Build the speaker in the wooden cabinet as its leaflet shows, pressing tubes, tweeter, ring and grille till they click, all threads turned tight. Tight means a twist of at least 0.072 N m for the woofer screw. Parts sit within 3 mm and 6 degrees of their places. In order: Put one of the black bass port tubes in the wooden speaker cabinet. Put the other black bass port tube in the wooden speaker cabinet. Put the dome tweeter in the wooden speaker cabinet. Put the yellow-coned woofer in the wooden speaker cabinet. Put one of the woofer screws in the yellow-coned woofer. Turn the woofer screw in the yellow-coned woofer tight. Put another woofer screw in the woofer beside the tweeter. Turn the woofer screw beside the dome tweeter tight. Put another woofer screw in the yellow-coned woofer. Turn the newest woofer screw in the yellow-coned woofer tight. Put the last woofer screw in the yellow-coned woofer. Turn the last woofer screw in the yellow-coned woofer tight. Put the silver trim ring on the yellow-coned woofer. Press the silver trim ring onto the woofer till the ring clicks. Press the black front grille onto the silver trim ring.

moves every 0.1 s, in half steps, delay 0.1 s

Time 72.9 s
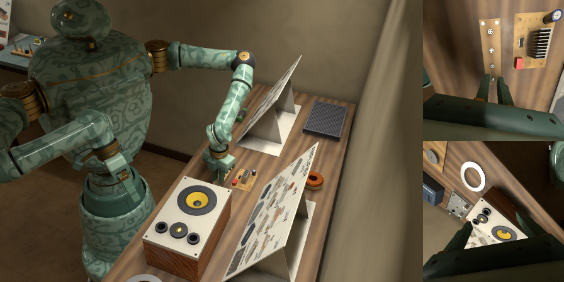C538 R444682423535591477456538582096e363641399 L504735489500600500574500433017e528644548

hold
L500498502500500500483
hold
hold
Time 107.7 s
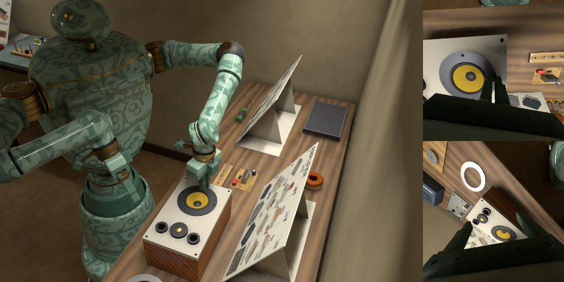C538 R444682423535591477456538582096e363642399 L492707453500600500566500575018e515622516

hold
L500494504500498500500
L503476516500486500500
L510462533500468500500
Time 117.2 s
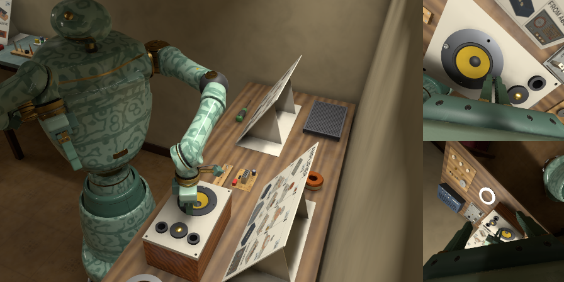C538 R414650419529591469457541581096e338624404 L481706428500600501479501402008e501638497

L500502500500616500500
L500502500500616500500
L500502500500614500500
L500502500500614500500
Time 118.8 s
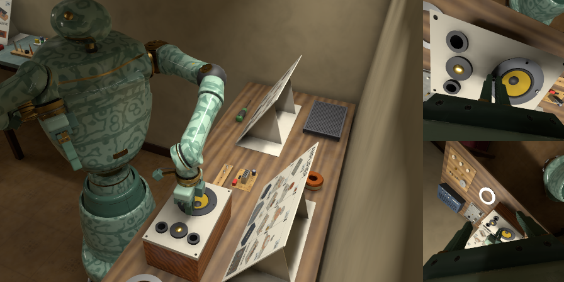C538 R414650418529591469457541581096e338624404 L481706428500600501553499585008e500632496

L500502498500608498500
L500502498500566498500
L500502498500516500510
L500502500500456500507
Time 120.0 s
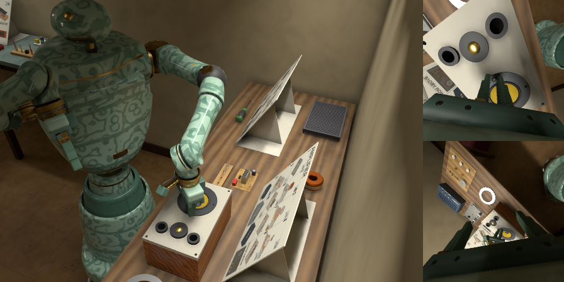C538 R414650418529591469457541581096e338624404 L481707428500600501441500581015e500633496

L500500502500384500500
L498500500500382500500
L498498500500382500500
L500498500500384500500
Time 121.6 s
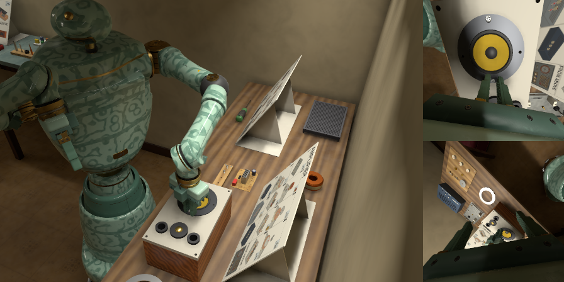C538 R414650418529591469457541581096e338624404 L481707428500600501588500452015e502642497

L500500502500392498500
L500504500498434500500
L500506500500478500500
L500508500500496500500
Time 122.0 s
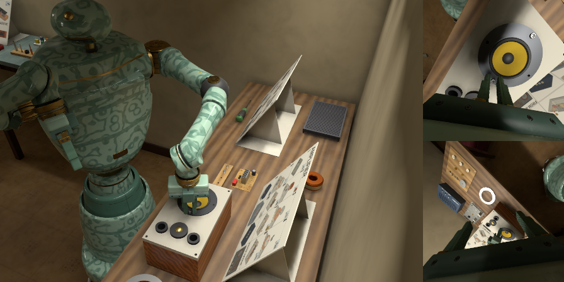C538 R414650419529591469457541581096e338624404 L481707428501600501600499502015e502643497

hold
hold
L500502498
L500498498500502500485
hold
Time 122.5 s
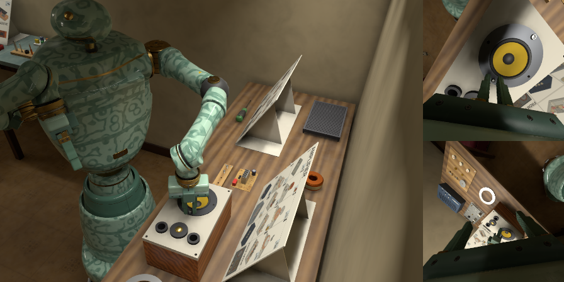C538 R414650419529591469457541581096e338624404 L481707428500600501600500503015e502643497

hold
hold
L500498500500508500500
L500498500500550500500
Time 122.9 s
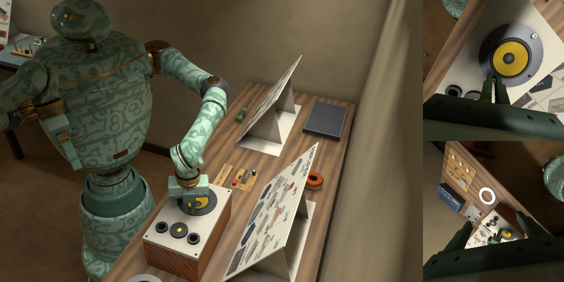C538 R414650418529591469457541581096e338624404 L481707428500600501600500502008e502643497

L500498500500594500500
L500496500500614500500
L500496500500618500500
L500496500500616500500
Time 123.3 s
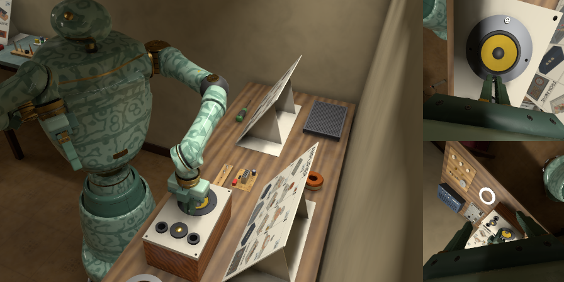C538 R414650418529591469457541581096e338624404 L481707428500600501577500437008e502640497

L500496500500616500500
L500496500500618500500
L500496500500618500500
L500496500500616500500
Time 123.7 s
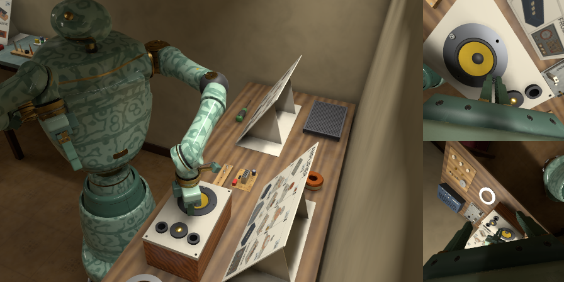C538 R414650418529591469457541581096e338624404 L481707428500600501499501400008e501638497

L500496500500616500500
L500496500500616500500
L500496500500618500500
L500496500500618500500
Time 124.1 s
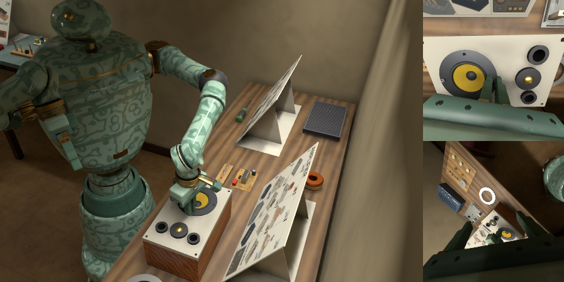C538 R414650418529591469457541581096e338624404 L481707428500600501422501438008e501636497

L500496500500616500500
L500496500500616500500
L500496500500616500500
L500496500500616500500
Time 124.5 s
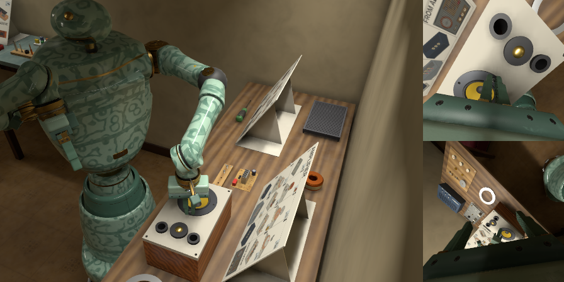C538 R414650418529591469457541581096e338624404 L481707428500600501403500522008e500634496

L500496500500618500500
L500496500500618500500
L500496500500616500500
L500496500500616500500
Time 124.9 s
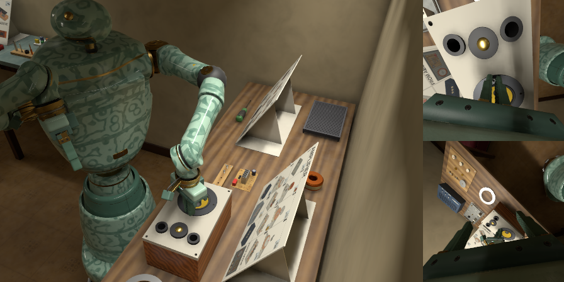C538 R414650418529591469457541581096e338624404 L481707428500600501457499590008e500633496

L500496500500616500500
L500496500500618500500
L500496500500618500500
L500496498500616498500
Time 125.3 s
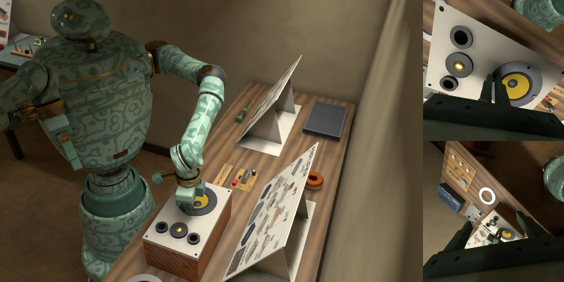C538 R414650418529591469457541581096e338624404 L481707428500600501543499590008e499632496

L500496498500608500500
L500496498500568500500
L500496498498516500510
L500496498498454500507
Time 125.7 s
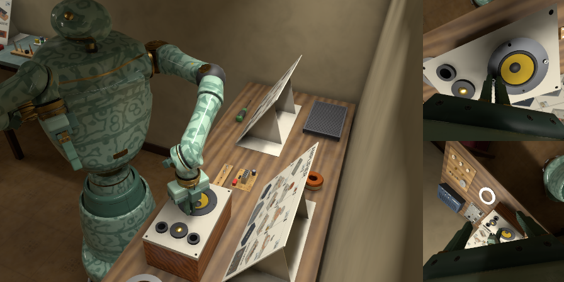C538 R414650418529591469457541581096e338624404 L481707428500600501588499548008e499631496

L500498500500404500500
L500500502500386500500
L500500502500384500500
L500500502500382500500
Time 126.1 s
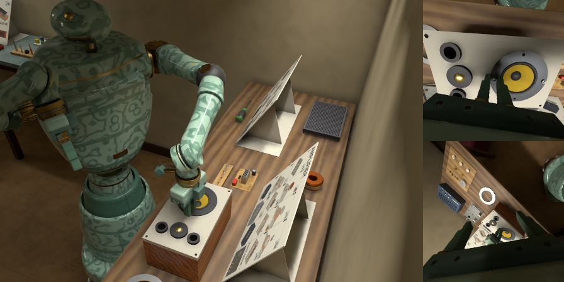C538 R414650418529591469457541581096e338624404 L481707428500600501537499593015e499632496

L498500502498382498500
L500498502498384498500
L500498500498384500500
L500498500498382500500
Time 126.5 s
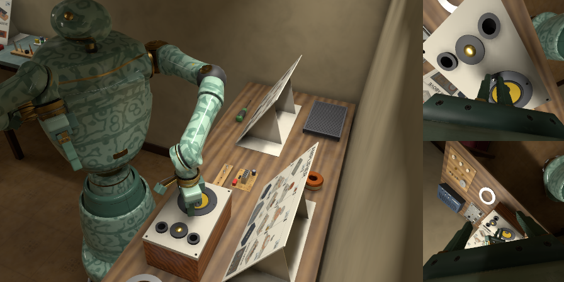C538 R414650418529591469457541581096e338624404 L481707428501600501451500587015e500633496

L500500502500382500500
L500500502500384500500
L498498500498384500500
L498498500498384500500
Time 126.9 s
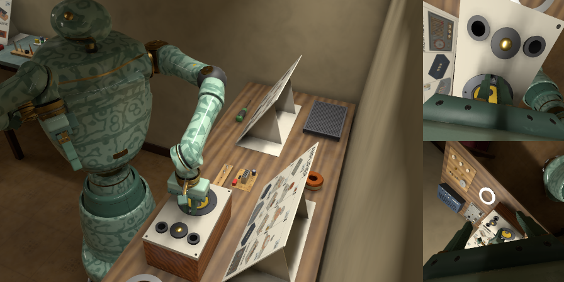C538 R414650418529591469457541581096e338624404 L481707428501600501401501516015e500634496

L500500502500384500500
L500500502500382500500
L500498502498382500500
L500498502498384500500
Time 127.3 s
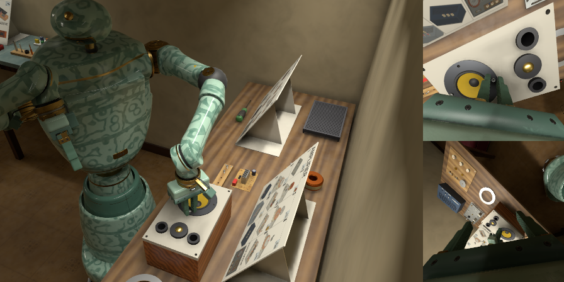C538 R414650418529591469457541581096e338624404 L481707428500600501426501433015e501635497

L500500502500384500500e502516498
L500500500500384500500
L500500500500384500500
L500498502500382500500
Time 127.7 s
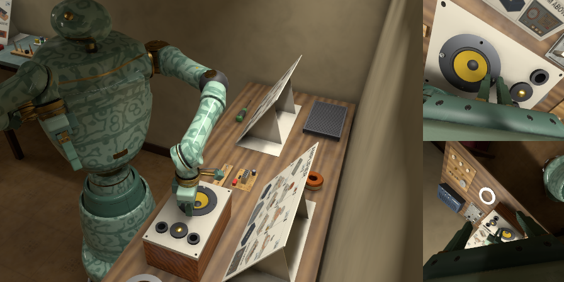C538 R414650418529591469457541581096e338624404 L481707428500600501506501400015e502638497

L500498502500382498500
L500500502500384498500
L498500500498384500500
L498498502498384500500
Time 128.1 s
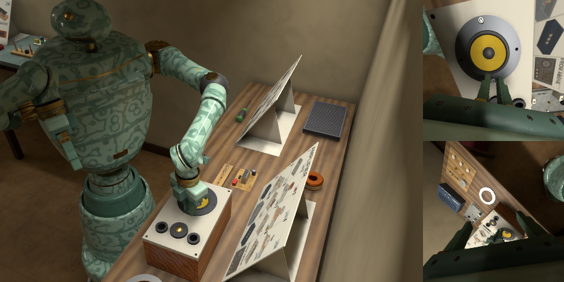C538 R414650418529591469457541581096e338624404 L481707428501600501582500442015e502641497

L500498502500392500500
L500500502500432500500
hold
hold
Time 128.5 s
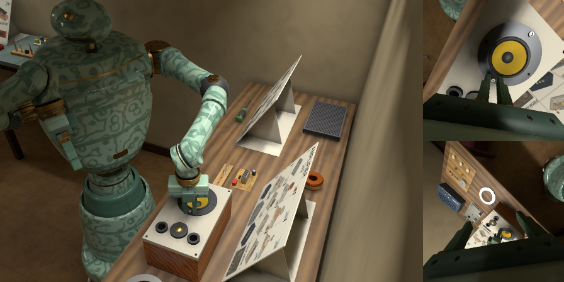C538 R414650418529591469457541581096e338624404 L481707428501600501600499502015e502642497

L500498500500500500500
hold
L500498500500500500485
hold
hold
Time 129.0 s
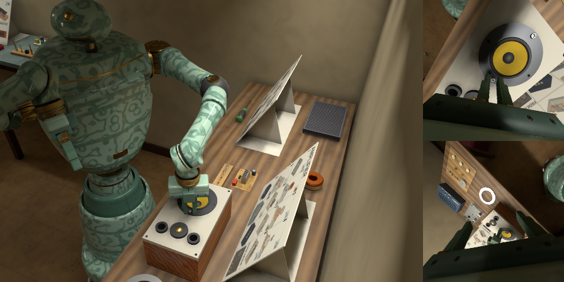C538 R414650418529591469457541581096e338624404 L481706428501600501600499502008e502642497

hold
L500500502500508500500
L500500502500550500500
L500500502500594500500
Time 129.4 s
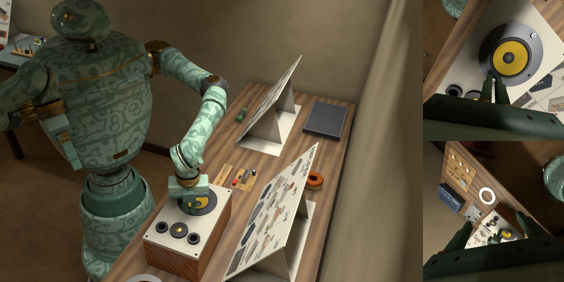C538 R414650418529591469457541581096e338624404 L481707428501600501600500495008e502642497

L500498500500614500500
L500498500502616500500
L500498500502616500500
L500498500500616500500
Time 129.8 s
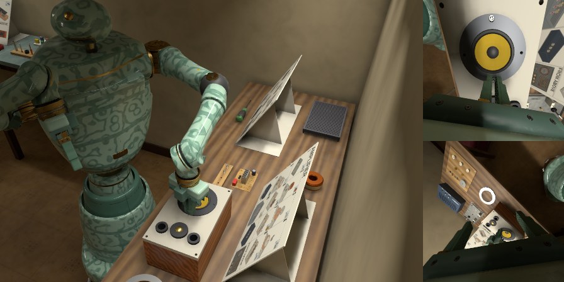C538 R414650418529591469457541581096e338624404 L481707428500600501562501421008e501639497

L500498500500618500500
L500498500500618500500
L500498500500616500500
L500498500500616500500
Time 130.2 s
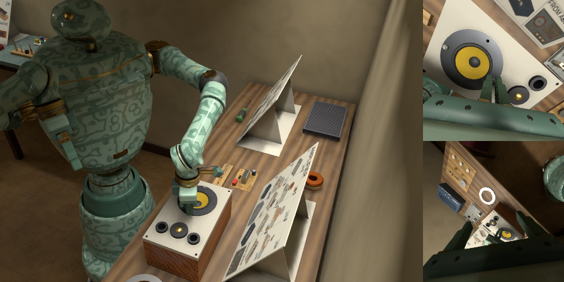C538 R414650418529591469457541581096e338624404 L481707428500600501477501403008e501637497

L500498500500616500500
L500498500500616500500
L500498500500618500500
L500498500500618500500
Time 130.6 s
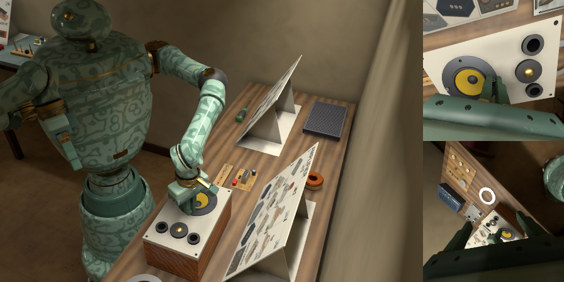C538 R414650418529591469457541581096e338624404 L481707428501600501410501457008e500635496

L500498500500616500500
L500498500500616500500
L500498500500618500500
L500498500500618500500
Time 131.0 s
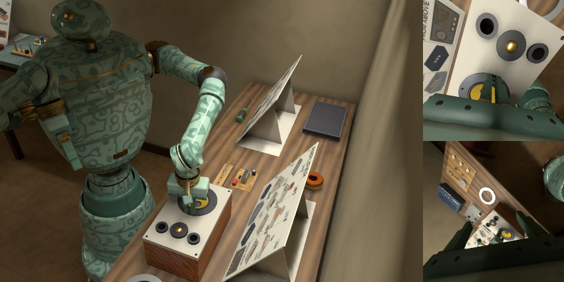C538 R414650418529591469457541581096e338624404 L481707428501600501410500543008e500633496

L500498500500616500500
L498498500502616500500
L498498500502616500500
L498498500500616500500
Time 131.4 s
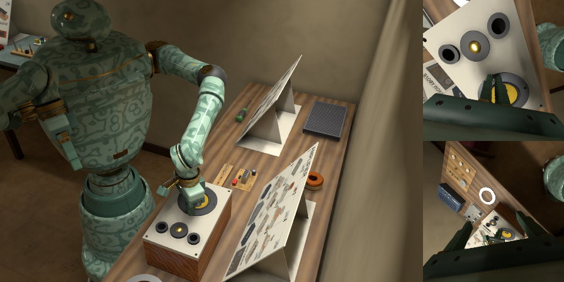C538 R414650418529591469457541581096e338624404 L481707428501600501477499597008e499632496

L500498500500618500500
L500498500500618500500
L500498500500616500500
L498498500500608500500
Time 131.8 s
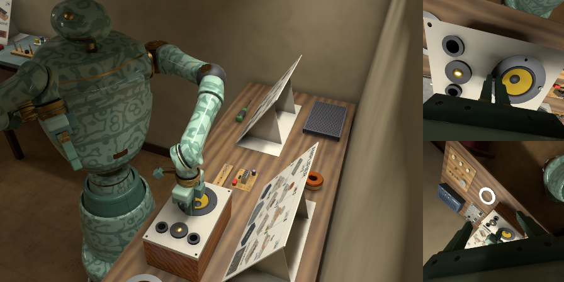C538 R414650418529591469457541581096e338624404 L481707428501600501562499578008e499631496

L498498500500568500500
L498498500500516500510
L498498500500454500507
L500498500500404500500
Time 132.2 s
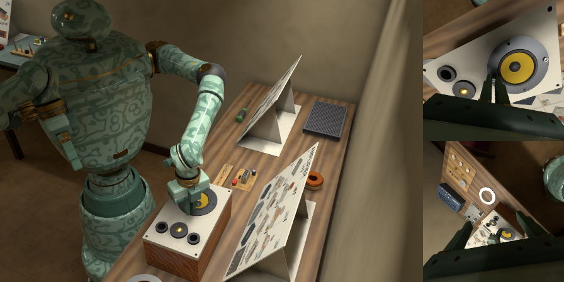C538 R414650418529591469457541581096e338624404 L481707428500600501585499553018e499631496

L500498500500386500500
L500500502500384500500
L500500502500382500500
L500498502498382500500
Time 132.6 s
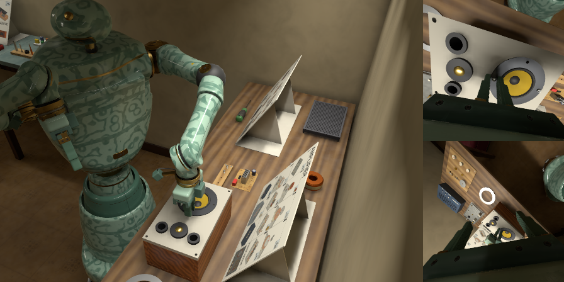C538 R414650418529591469457541581096e338624404 L481707428501600501515499599015e499632496

L500498500498384500500
L500500500498384500500
L500500502500384500500
L500498502500384500500
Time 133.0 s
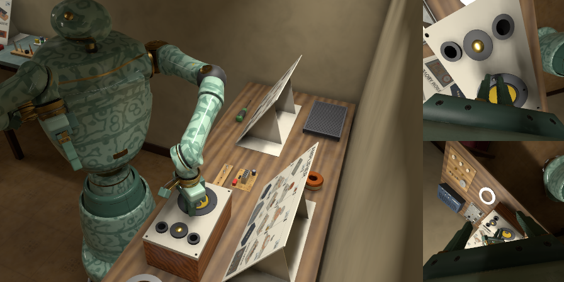C538 R414650418529591469457541581096e338624404 L481707428501600501432500574015e500633496

L500498500500382500500
L498500502498382500500
L498500502498384498500
L500498500500384500500
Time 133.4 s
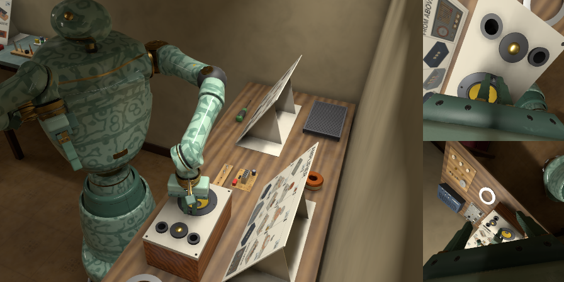C538 R414650418529591469457541581096e338624404 L481707428500600501400500493015e500634496

L500498500500384500500e504514502
L500500502500382500500
L500500502500382500500
L500498502500384500500
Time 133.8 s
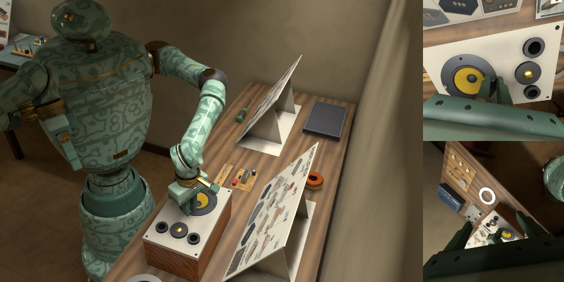C538 R414650418529591469457541581096e338624404 L481707428500600501443501418015e501637497

L500498502498384498500
L500500500500384498500
L500500500500384500500
L498500502500382500500
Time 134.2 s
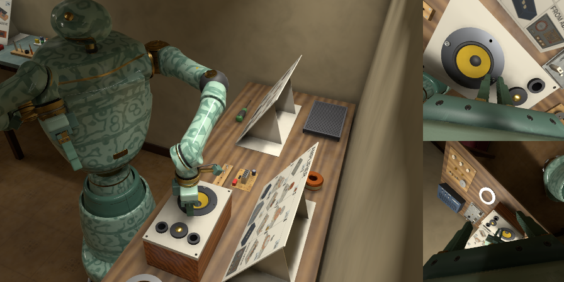C538 R414650418529591469457541581096e338624404 L481707428501600501528501404015e501639497

L500498502498382500500
L500498502498384500500
L500500502500384500500
L500500502500392500500
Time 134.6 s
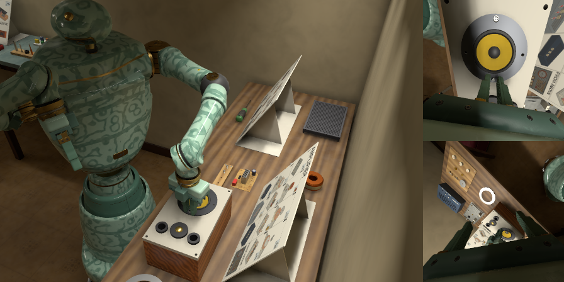C538 R414650418529591469457541581096e338624404 L481707428500600501592500462015e502641497

L498498500500432500500
hold
hold
hold
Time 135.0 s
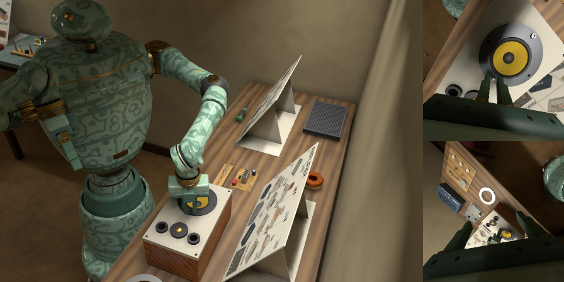C538 R414650418529591469457541581096e338624404 L481706428500600501600500502015e502642497

L500500502500500500485
hold
hold
hold
L500498500500528500500
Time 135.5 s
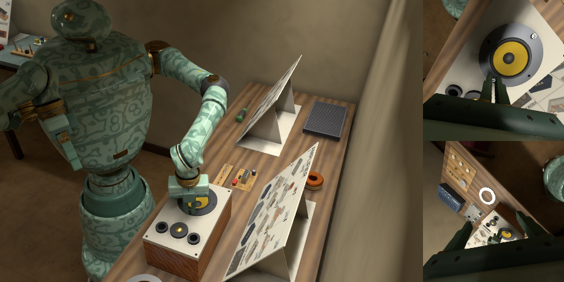C538 R414650418529591469457541581096e338624404 L481707428500600501600500502008e502642497

L500498500500574500500
L500498500500606500500
L500498500500616500500
L500498500500616500500
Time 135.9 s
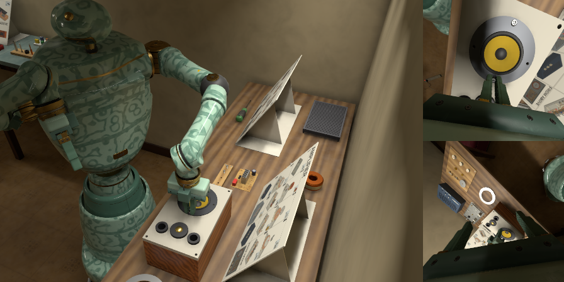C538 R414650418529591469457541581096e338624404 L481707428500600501584500446008e502640497

L500498500500616500500
L498498500500618500500
L498498500500618500500
L498498500500616500500
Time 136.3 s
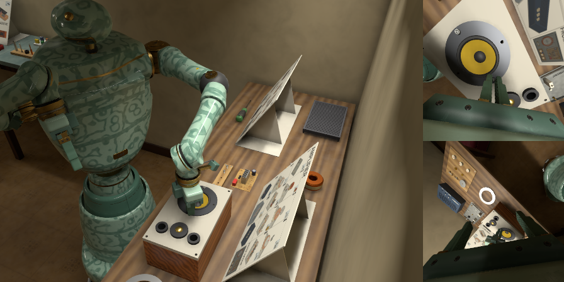C538 R414650418529591469457541581096e338624404 L481707428500600501510501401008e501637497

L498498500500616500500
L498498500500616500500
L498498500500616500500
L498498500500618500500
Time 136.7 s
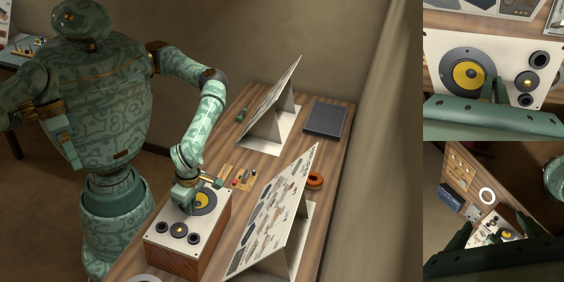C538 R414650418529591469457541581096e338624404 L481707428501600501429501429008e501635497

L498498500502618500500
L498498500502616500500
L500498500500616500500
L500498500500618500500
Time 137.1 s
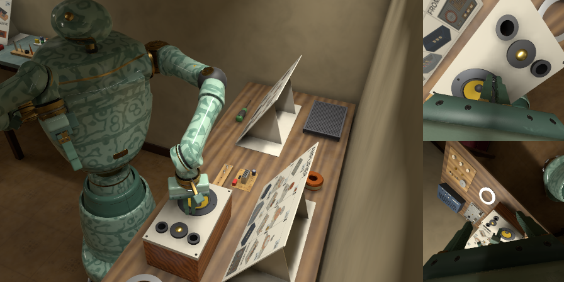C538 R414650418529591469457541581096e338624404 L481707428501600501401501511008e500634496

L500498500500616500500
L500498500500616500500
L500498500500616500500
L500498500500616500500
